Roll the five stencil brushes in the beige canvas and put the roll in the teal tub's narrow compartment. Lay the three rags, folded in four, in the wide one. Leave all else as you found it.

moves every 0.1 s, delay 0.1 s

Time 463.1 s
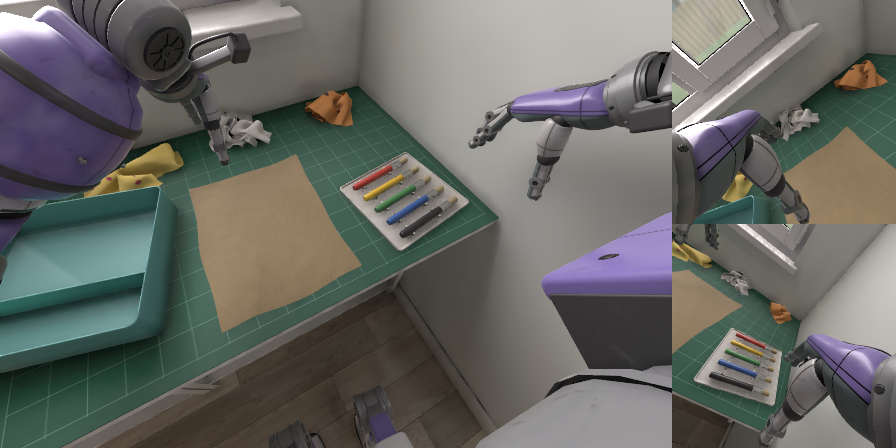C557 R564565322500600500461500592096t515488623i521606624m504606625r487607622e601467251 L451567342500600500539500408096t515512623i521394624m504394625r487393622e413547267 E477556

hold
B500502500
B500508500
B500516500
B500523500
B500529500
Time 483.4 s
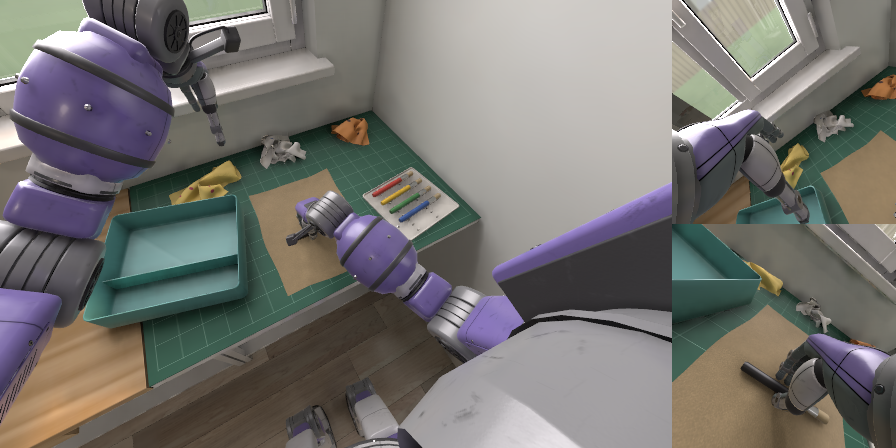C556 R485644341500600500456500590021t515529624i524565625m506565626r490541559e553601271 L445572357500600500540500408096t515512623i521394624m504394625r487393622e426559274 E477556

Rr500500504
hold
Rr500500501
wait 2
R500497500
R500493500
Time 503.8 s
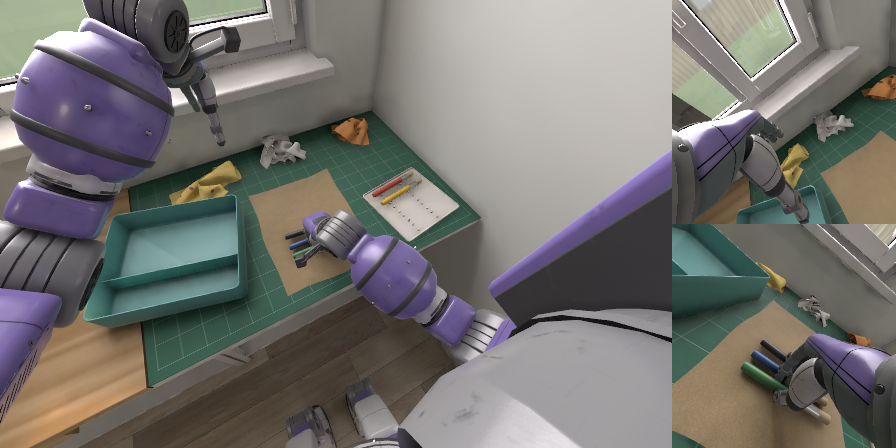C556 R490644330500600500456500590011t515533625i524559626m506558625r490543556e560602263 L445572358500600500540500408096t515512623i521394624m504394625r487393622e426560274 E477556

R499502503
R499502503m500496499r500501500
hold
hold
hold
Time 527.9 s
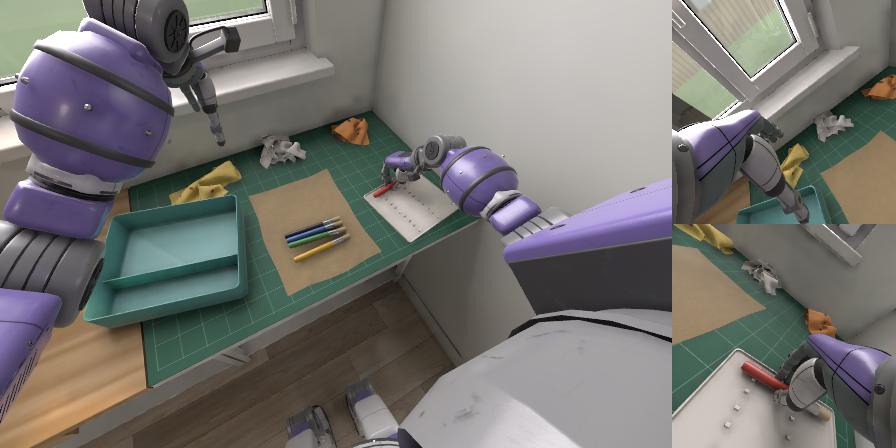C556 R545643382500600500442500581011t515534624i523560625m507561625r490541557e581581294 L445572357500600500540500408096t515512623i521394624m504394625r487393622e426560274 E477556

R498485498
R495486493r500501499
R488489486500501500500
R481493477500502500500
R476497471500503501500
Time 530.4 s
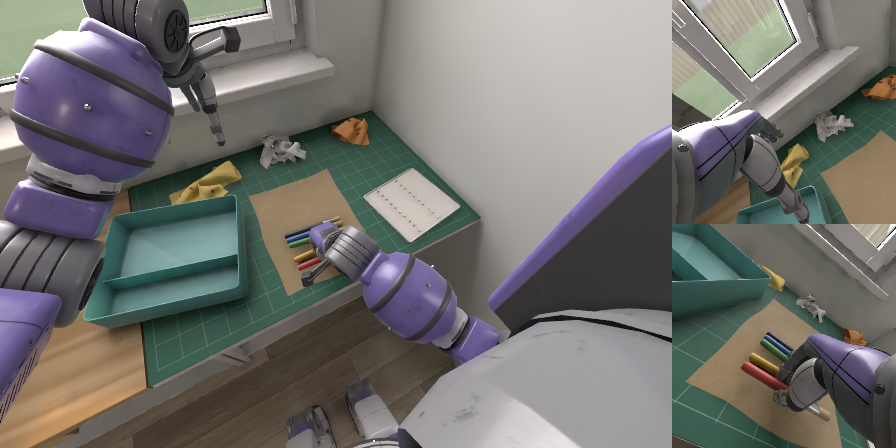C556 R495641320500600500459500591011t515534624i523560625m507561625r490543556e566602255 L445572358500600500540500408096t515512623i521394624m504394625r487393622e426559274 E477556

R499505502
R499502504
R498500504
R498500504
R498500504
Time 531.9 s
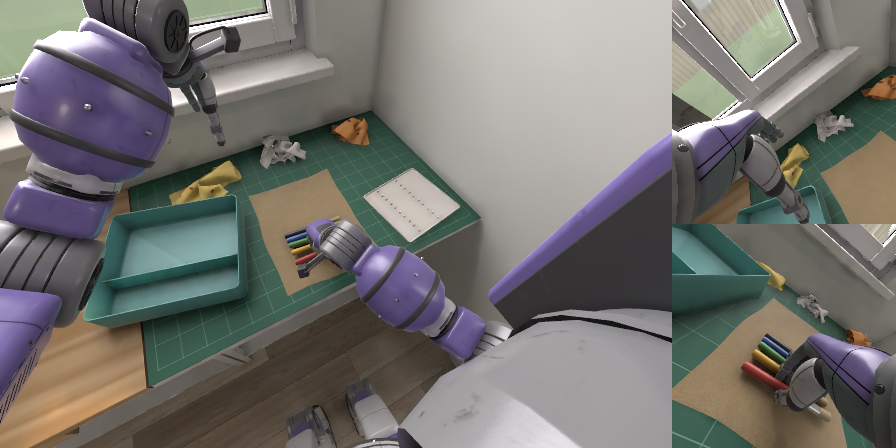C556 R492644325500600500458500591011t515534624i523560625m507560624r490543556e563602258 L445572358500600500540500408096t515512623i521394624m504394625r487393622e426560274 E477556

hold
hold
Rt501506498i500497499m500498499
Rt500501500i500499500m500499500
Rt500499500i500501500m500501500
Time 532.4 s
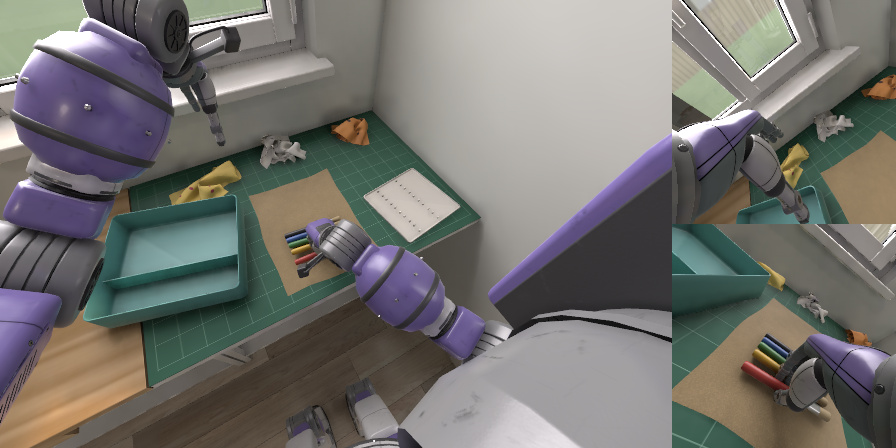C556 R492644325500600500458500591011t515534624i523560625m507561625r490543556e563602258 L445572357500600500540500408096t515512623i521394624m504394625r487393622e426560274 E477556

Rt500499500i500502500m500502500
Rt500498500i500503500m500503500
Rt500498500i500503500m500503500
Rt500497500i500503500m500504500
Rm500504500
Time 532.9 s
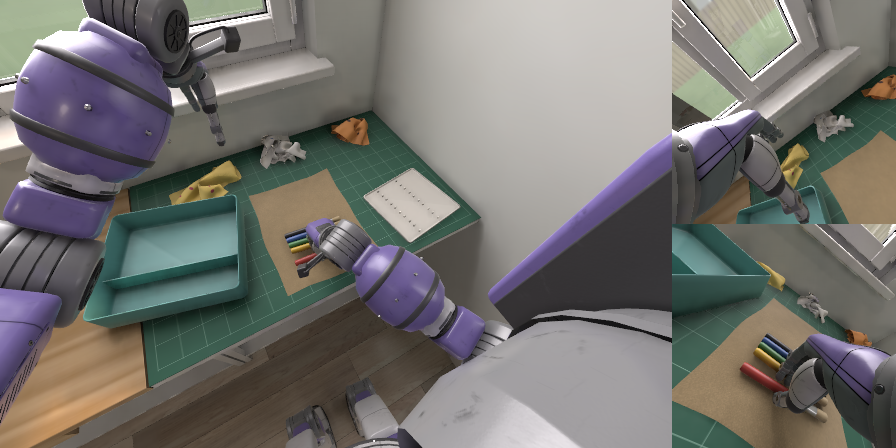C556 R492644325500600500458500591017t515531624i524563626m507563625r490543556e563602258 L445572357500600500540500408096t515512623i521394624m504394625r487393622e426559274 E477556

Rm500502500
hold
hold
hold
R500497500
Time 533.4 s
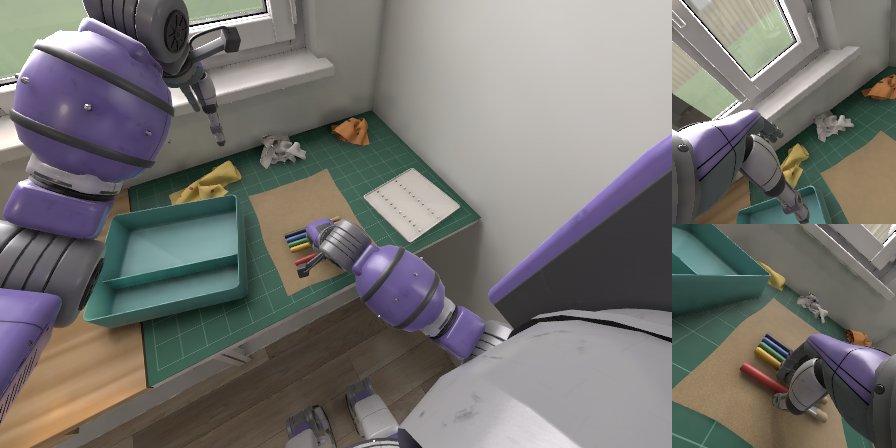C556 R492644325500600500458500591021t514529624i524565626m507566624r490543556e563602258 L445572357500600500540500408096t515512623i521394624m504394625r487393622e426559274 E477556

R500494500
R500489501t500499500r500499502
R501486500m500499501r500499505
R500487500r500499505
R500491500r500499506
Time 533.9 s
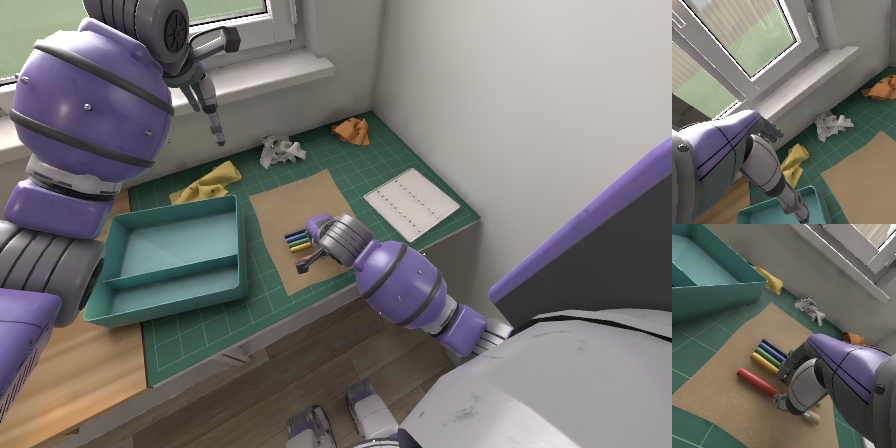C556 R492639325500600500458500591022t514529624i524565626m507566625r490542559e563602259 L445572357500600500540500408096t515512623i521394624m504394625r487393622e426559274 E477556

Rr500499505
Rt501499500m500501500r500499504
R500500500r500499503
hold
Rr500500501
Lr500502500
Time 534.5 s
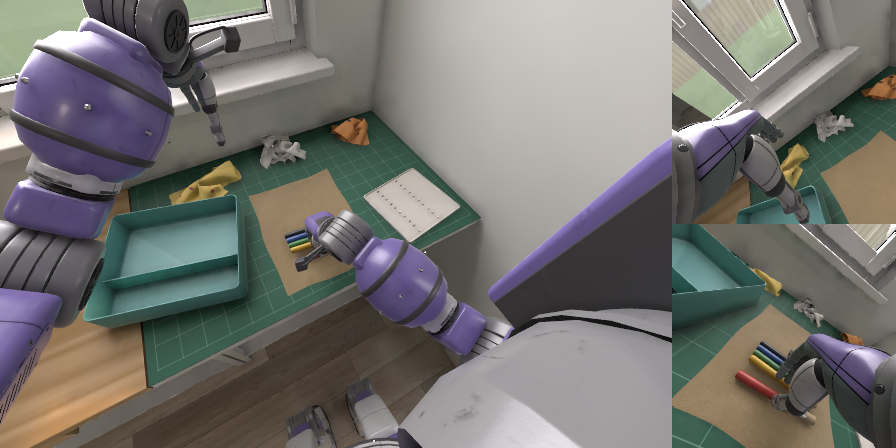C556 R492637325500600500458500591023t515528624i524565626m507566625r490540566e563602259 L445572357500600500540500408096t515512623i521394624m504394625r487393622e426559274 E477556

Li501500500m501500500r500520501
Li502500500r501551487
Li502500500m502500500r502562457
Lr502542447
Lr502515463
Lr501501487
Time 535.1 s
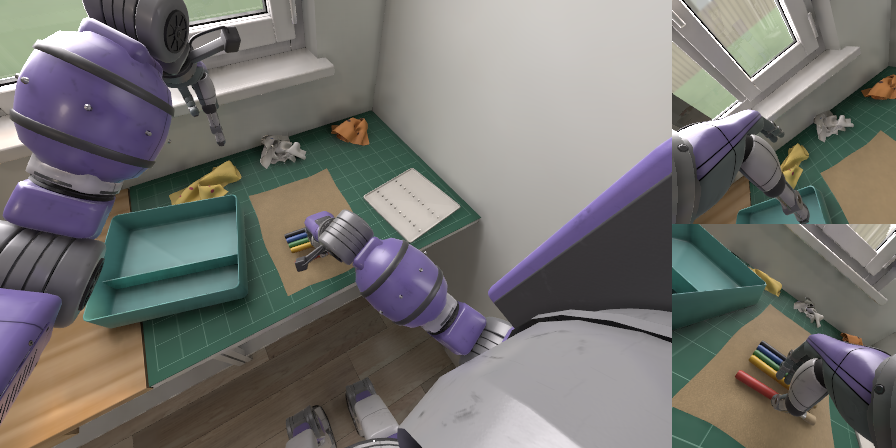C556 R492637325500600500458500591023t515528624i524565626m507566625r490540566e563602260 L445572357500600500540500408096t515512623i523394624m506394625r489459583e426559274 E477556

Lr500500495
R501500500t500497500i500503500m500502500 L500501499t500497501i500506501m500503500r500499496
R506500502t500492500i500509500m500508500 L503506495t500492501i500511501m500508500e495502496
R512499503t500492500 L506514489t500488501i501514501m500512500e489504492
R520498505 L510523482500499500500t500488500i501512500m500512500e484507486
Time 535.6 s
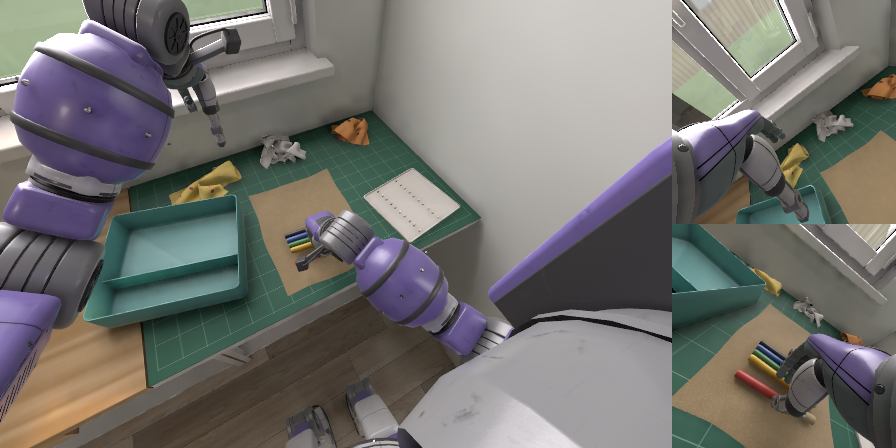C556 R493637325500600500458500591029t515525624i524569626m507569625r490540566e563602260 L445573357500600500540500408095t515509624i523401625m506397625r490460566e425560274 E477556

R526497506 L513531476t500489500i500511500m500512500e486515483
R528497508501499500500 L515533473500499500500t500488500i500511500m500512500e492522481
R528498507 L514534473500499500500t500486500i500512500m500512500e497525481
R528497508 L514532473t500488500i500506500m500512500e499523480
R529498508 L515534473500499500500t500496500i500505500m500505500e500523479
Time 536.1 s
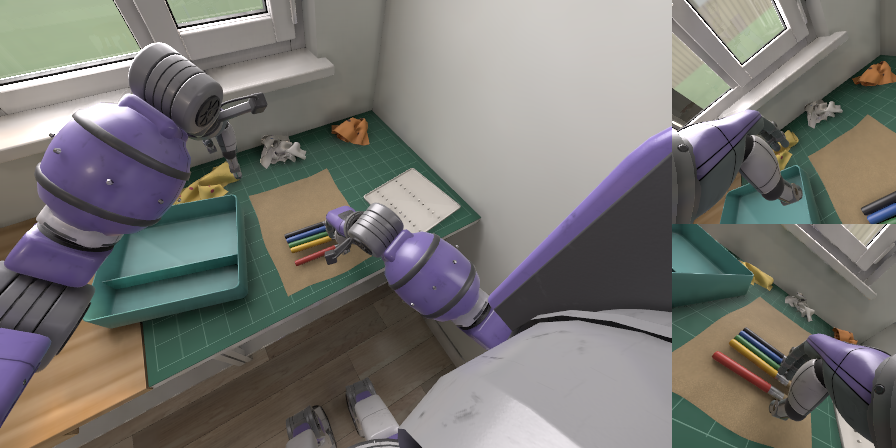C556 R505636329500600501457499591040t515519624i524574626m507574626r490540566e574599260 L452588345500600501541501409056t515489624i524420626m506417625r490459566e420568265 E477556

R528498508 L515533473t500498500i500503500m500505500
R525499506500499500500 L514532474500499500500t500497500
R519499505 L514531475t500497500i500502500
R514500503501500500500 L514531476t500490499i499505499m500505499r500500498
R509502501 L514530476t500499500i500501500m500501500r500501500
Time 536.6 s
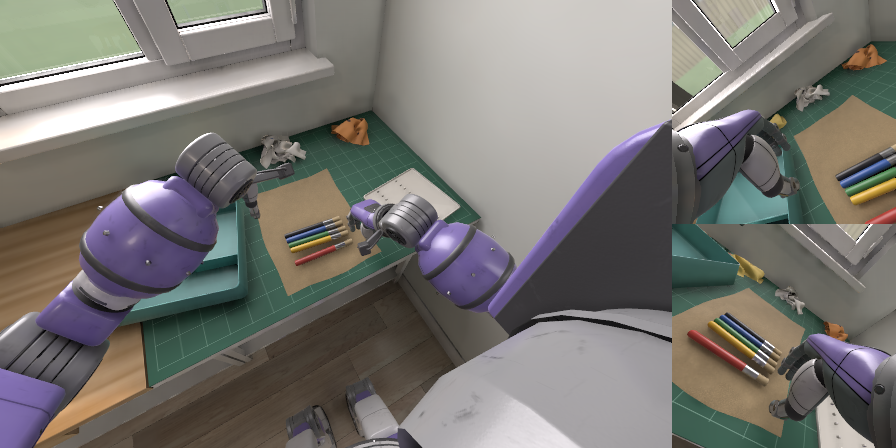C556 R519635332500600501457499590040t515519624i524574626m507574626r490540566e585594260 L459605331500600502543502410041t515482624i524426626m506425625r490459566e421579254 E477556

R504503498500500500500 L514528477i500498500m500499500
R502504498 L514527477r500500501
R501503498 L514527477
R501503498 L514527478
R500503498 L514527478
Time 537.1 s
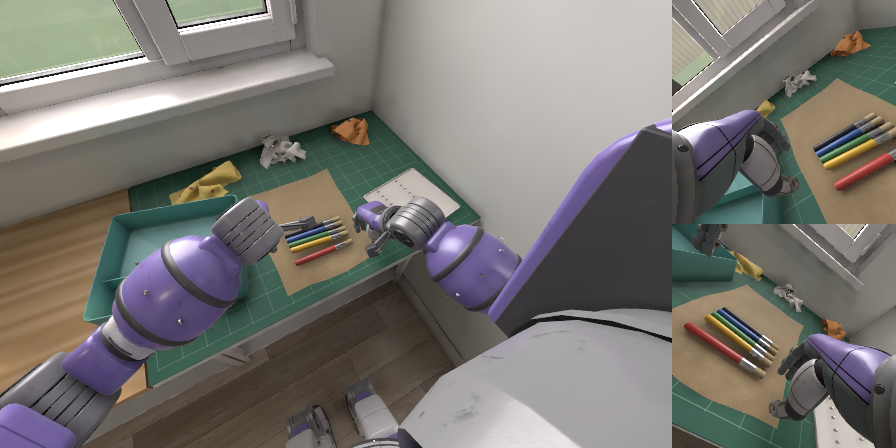C556 R521636332500600502457498590040t515519624i524574626m507574626r490540566e587593258 L467620319500600502543502410040t515480624i524425625m506426625r490460566e423588244 E477556

R501504498 L513526479
R501504498 L512526481
R500505499 L509523485
R500506499 L507522489
R500507499 L505520494
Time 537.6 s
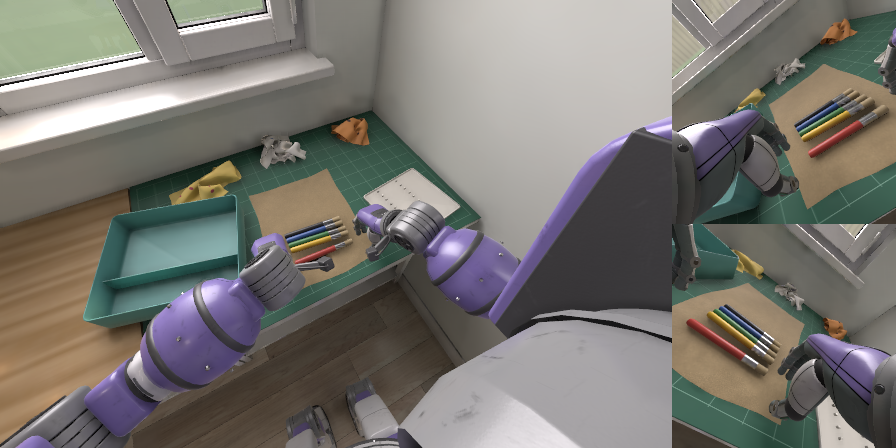C556 R522638331499600502457498590040t515519624i524574626m507574626r490540566e587593257 L473633309500600502543502410040t515481624i524425625m506425625r490460566e427593236 E477556

R500508500 L503518496
R500507500 L502514498
R500505500 L501510499
L501505500
hold
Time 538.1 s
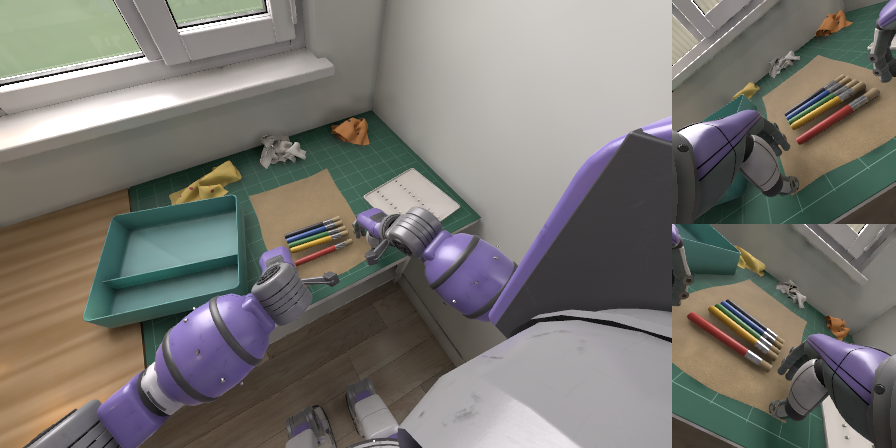C556 R522642331500600502457498590040t515519624i524574626m507574626r490540566e587593256 L475641307500600501543502410040t515481624i524425625m506425625r490460566e428595233 E477556

L500500500
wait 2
R500501500 L500501500
R500503501 L500503500
R500504501 L500504500
R500505501 L500505501
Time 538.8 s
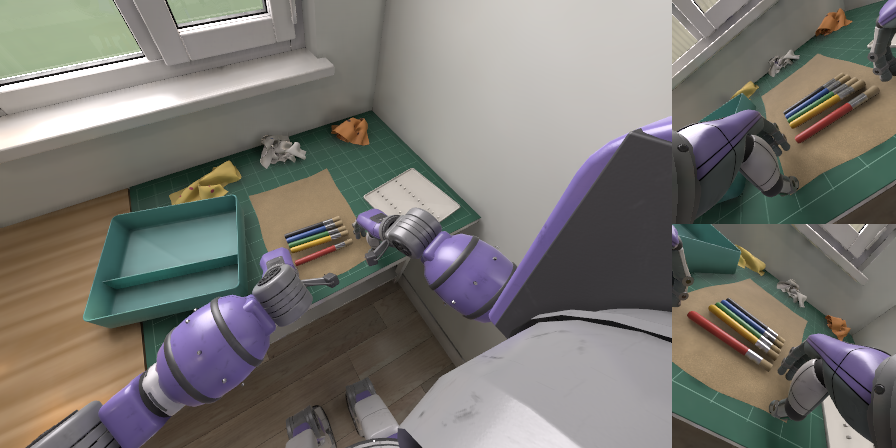C556 R522642331500600502457498590040t515519624i524574626m507574626r490540566e587593256 L475642307500600502543502410040t515481624i524425625m506425625r490460566e429595233 E477556

R500505500 L500506501
R499506500 L499506500
R500505500 L500504500
R500503500 L500503500
hold
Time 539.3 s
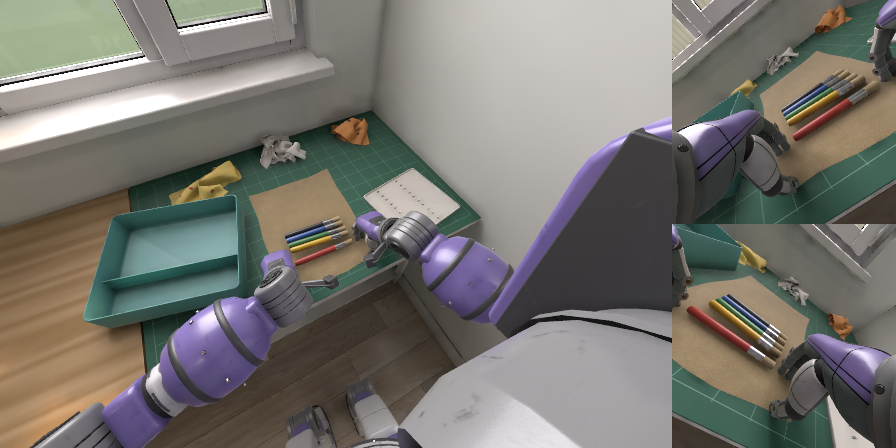C556 R521645331500600502457498590040t515519624i524574626m507574626r490540566e586594256 L474645307500600501543501410040t515481624i524425625m506425625r490460566e429595232 E477556

hold
R500502500 L499502500
R500503501 L499503500
hold
L500503500
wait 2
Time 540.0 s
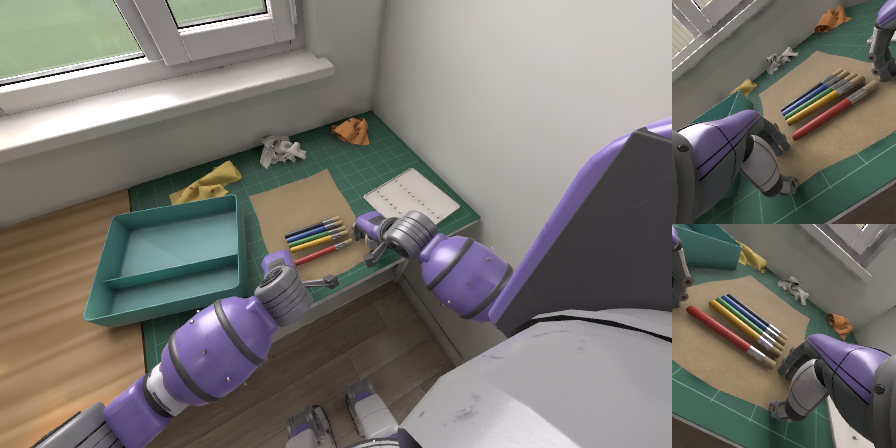C556 R521645332500600501457499590040t515519624i524574626m507574625r490540566e586594256 L475645307500600501543501410040t515481624i524425625m506425625r490460566e429596232 E477556

Rt500503500i500497500m500497500 L499503501t501497500i500503500m500503500
R500503501t500505500i500495500m500495500 Lt500495500i500505500m500505500e499499503
Ri500495500m500495500 L499503501i500505500
R499503502i500494500m500494500 L498503502i500505500m500505500
R499503503t500501500i500494500m500495500 Lt501495500i500505500m500505500
Rt500501500i500494500m500494500 L497503503t501498500i500505500m500505500
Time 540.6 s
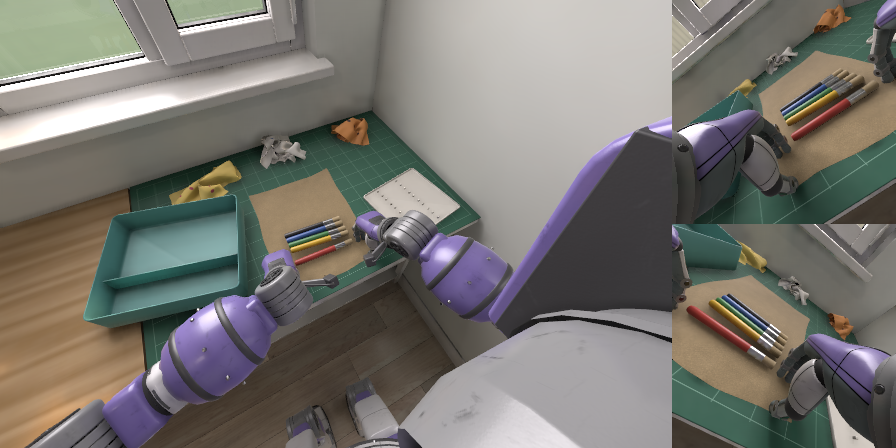C556 R521645332500600501457499590035t515519625i524568626m507568626r490540566e586594257 L475645308500600501543501410035t514480625i524431625m506430625r490460566e429595233 E477556

R500504503i500494500m500494500 Lt501498500i500505500m500505500
R500503503i500494500m500494500 L498503503i500505500m500505500
Ri500494500m500494500 L498503503i500505500m500505500
R500504502i500494500m500494500 L498503503i500505500m500505500
R499504503i500494500m500494500 L498503503i500505500m500505500
